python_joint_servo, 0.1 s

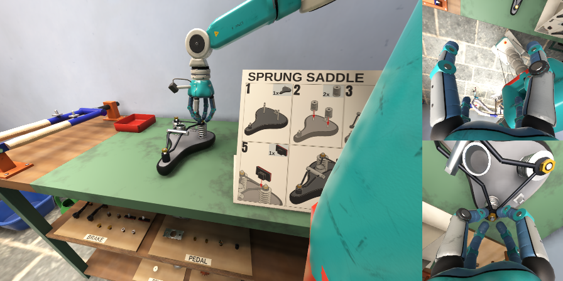R joints 82 75 -97 94 -81 66 -79, 474 -403 109, 1 0 -100, 37 -93 0, 22, tips 0 -18 123, 18 0 123, 0 18 123, -18 0 124. L joints 134 21 -82 43 -51 113 -32, 420 -9 525, 0 0 -100, 0 -100 0, 126, tips 0 73 123, 73 0 123, 0 -73 123, -73 0 123. Torso joints 516. Base. Head -49 29. Camera 136 -68 277, 58 -66 -48, -75 -66 0
right.servo_j([1.434, 1.303, -1.691, 1.636, -1.409, 1.154, -1.385])
right.gripper.move(0.022)
right.move_thumb(0.000, -0.018, 0.123)
right.move_index(0.018, 0.000, 0.123)
right.move_middle(0.000, 0.018, 0.123)
right.move_ring(-0.018, 0.000, 0.124)
left.servo_j([2.340, 0.360, -1.438, 0.750, -0.893, 1.965, -0.565])
left.gripper.move(0.126)
left.move_thumb(0.000, 0.073, 0.123)
left.move_index(0.073, 0.000, 0.123)
left.move_middle(0.000, -0.073, 0.123)
left.move_ring(-0.073, 0.000, 0.123)
torso.move(0.516)
base.move(0.000, 0.000, 0.000)
head.move(-0.850, 0.498)

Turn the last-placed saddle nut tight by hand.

right.servo_j([1.434, 1.300, -1.698, 1.633, -1.404, 1.148, -1.912])
right.gripper.move(0.016)
right.move_thumb(0.000, -0.014, 0.121)
right.move_index(0.012, 0.000, 0.121)
right.move_middle(0.000, 0.013, 0.121)
right.move_ring(-0.011, 0.000, 0.121)
